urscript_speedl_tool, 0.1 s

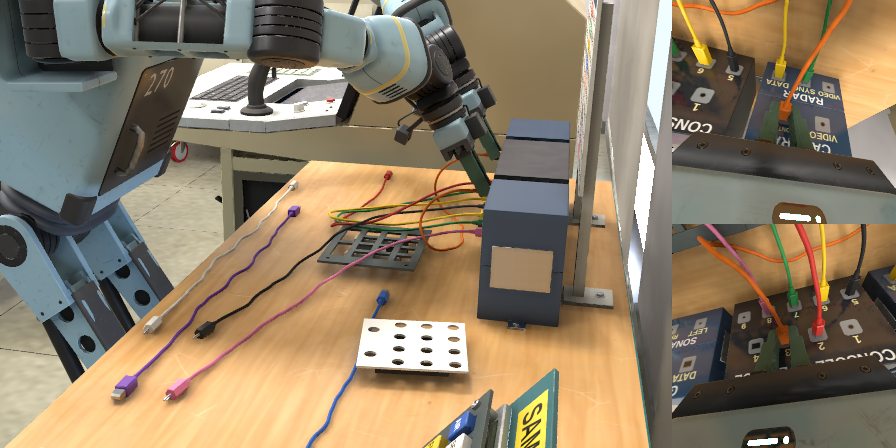R 241 416 1389, 49 86 -11, 24 -1 97, 15. L 291 408 1589, 49 86 -13, 25 1 97, 15. Base. Camera 528, 0 33 94, 100 0 0

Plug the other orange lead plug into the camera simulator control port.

speedl(in_tool([0.000, -0.001, -0.008, 0.00, 0.00, 0.00]), a=5) # right
rq_move(195) # right
speedl(in_tool([-0.004, 0.007, -0.006, 0.01, -0.03, 0.01]), a=5) # left
rq_move(195) # left
set_base([0.000, 0.000, 0.00])
